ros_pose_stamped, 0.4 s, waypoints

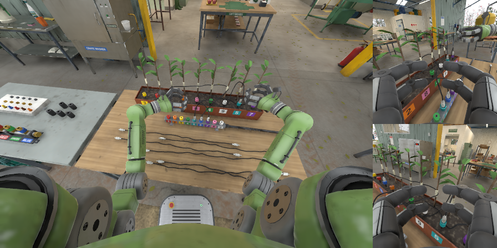R 624 -336 1089, 89 44 -11, 45 -88 13, 25, tips 18 -20 130, 18 20 131, -18 20 131, -18 -20 131. L 599 7 1064, 49 -87 -5, -87 -48 -9, 24, tips 18 20 130, 18 -20 130, -18 -20 130, -18 20 131. Base. Head 0 55. Camera 104 -1 1521, 57 0 -82, 0 -100 0
right_pose: {position: {x: 0.6243, y: -0.3358, z: 1.0890}, orientation: {x: -0.714, y: -0.215, z: -0.657, w: 0.107}}
right_gripper: {position: 0.0246}
right_thumb: {thumb_x: 0.0184, thumb_y: -0.0203, thumb_z: 0.1303}
right_index: {index_x: 0.0184, index_y: 0.0203, index_z: 0.1305}
right_middle: {middle_x: -0.0184, middle_y: 0.0199, middle_z: 0.1306}
right_ring: {ring_x: -0.0184, ring_y: -0.0200, ring_z: 0.1310}
left_pose: {position: {x: 0.5992, y: 0.0069, z: 1.0636}, orientation: {x: 0.608, y: -0.394, z: 0.610, w: 0.323}}
left_gripper: {position: 0.0242}
left_thumb: {thumb_x: 0.0185, thumb_y: 0.0200, thumb_z: 0.1305}
left_index: {index_x: 0.0184, index_y: -0.0202, index_z: 0.1305}
left_middle: {middle_x: -0.0184, middle_y: -0.0203, middle_z: 0.1305}
left_ring: {ring_x: -0.0184, ring_y: 0.0205, ring_z: 0.1306}
base: {forward: 0.0000, left: 0.0000, turn_left: 0.000}
head: {pan: 0.001, tilt: 0.958}

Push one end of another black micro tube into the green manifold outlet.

right_pose: {position: {x: 0.5611, y: -0.3089, z: 1.0560}, orientation: {x: -0.719, y: -0.421, z: -0.542, w: 0.114}}
right_gripper: {position: 0.0244}
right_thumb: {thumb_x: 0.0184, thumb_y: -0.0202, thumb_z: 0.1303}
right_index: {index_x: 0.0184, index_y: 0.0202, index_z: 0.1306}
right_middle: {middle_x: -0.0184, middle_y: 0.0206, middle_z: 0.1309}
right_ring: {ring_x: -0.0184, ring_y: -0.0201, ring_z: 0.1311}
left_pose: {position: {x: 0.6411, y: 0.1322, z: 1.0534}, orientation: {x: 0.630, y: -0.516, z: 0.562, w: 0.143}}
left_gripper: {position: 0.0243}
left_thumb: {thumb_x: 0.0185, thumb_y: 0.0205, thumb_z: 0.1305}
left_index: {index_x: 0.0184, index_y: -0.0203, index_z: 0.1303}
left_middle: {middle_x: -0.0184, middle_y: -0.0204, middle_z: 0.1303}
left_ring: {ring_x: -0.0184, ring_y: 0.0203, ring_z: 0.1304}
base: {forward: 0.0000, left: 0.0001, turn_left: 0.000}
